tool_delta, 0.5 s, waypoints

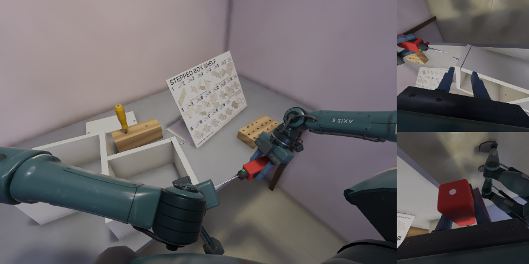R 187 505 370, -47 85 -23, 40 -2 -91, 42. L -15 414 231, 5 81 58, -94 24 -26, 40. Base. Head -22 42. Camera 577, 0 67 74, 100 0 0

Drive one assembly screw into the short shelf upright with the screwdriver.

R495497499500500500490 L499500500500500500500 B500500500
